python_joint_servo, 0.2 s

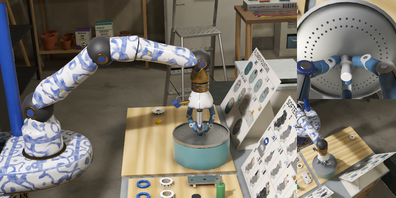R joints 24 44 29 67 -21 73 -73, 625 -79 117, 0 0 -100, 22 98 0, 22, tips 0 -20 146, 16 10 146, -17 10 146. Torso joints 509. Base. Camera 375 -1635 879, 4 93 -38, 100 -7 -5
arm.servo_j([0.415, 0.776, 0.509, 1.168, -0.367, 1.280, -1.275])
arm.gripper.move(0.022)
arm.move_thumb(0.000, -0.020, 0.146)
arm.move_index(0.016, 0.010, 0.146)
arm.move_middle(-0.017, 0.010, 0.146)
torso.move(0.509)
base.move(0.000, 0.000, 0.000)

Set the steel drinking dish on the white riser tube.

arm.servo_j([0.415, 0.776, 0.508, 1.172, -0.367, 1.275, -1.274])
arm.gripper.move(0.008)
arm.move_thumb(0.000, -0.004, 0.139)
arm.move_index(-0.002, -0.002, 0.136)
arm.move_middle(0.004, -0.002, 0.134)
